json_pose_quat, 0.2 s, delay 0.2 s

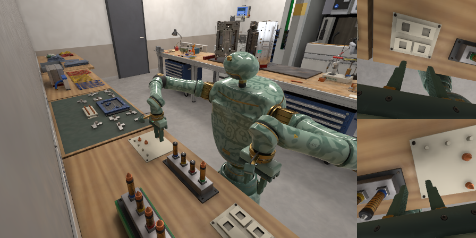R 479 -200 124, 1 1 -100, 4 -100 -1, 36. L 424 339 209, 0 -1 -100, 1 -100 1, 40. Base. Camera 865 565 700, -49 -73 -48, -82 57 -2
{"right": {"position": [0.479, -0.200, 0.124], "rotation": [0.004, -1.000, -0.022, -0.003], "gripper": 0.036}, "left": {"position": [0.424, 0.339, 0.209], "rotation": [0.005, 1.000, 0.004, -0.001], "gripper": 0.040}, "base": [0.000, 0.000, 0.000]}

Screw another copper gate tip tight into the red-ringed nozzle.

{"right": {"position": [0.487, -0.281, 0.087], "rotation": [0.002, -0.986, -0.167, -0.006]}, "left": {"position": [0.424, 0.339, 0.208]}}
